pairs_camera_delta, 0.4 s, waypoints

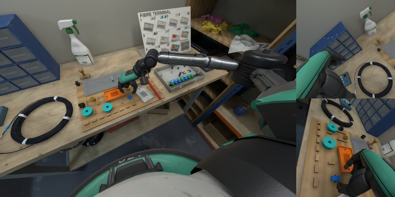R -106 -36 522, -7 59 80, -100 -9 -3, 24, tips 15 20 124, 15 74 126, 7 44 74, -10 41 66, -21 39 60. L -463 -77 122, -1 57 82, 45 73 -51, 96, tips 15 12 123, 21 -106 124, 4 -106 125, -13 -107 122, -28 -104 102. Base. Head -18 52. Camera 1365, 2 -57 -82

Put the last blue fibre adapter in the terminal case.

R: position x=+2 y=+4 z=-2 rotation rx=-0.4 ry=+17.8 rz=+22.0 grip=+1 thumb thumb_x=+0 thumb_y=+0 thumb_z=+1 index index_x=+0 index_y=+0 index_z=+0 middle middle_x=+0 middle_y=+0 middle_z=+0 ring ring_x=+0 ring_y=+0 ring_z=-1 little little_x=+0 little_y=+0 little_z=+0 | L: position x=+0 y=+0 z=+0 | base forward=+0 left=+0 turn_left=+0.0
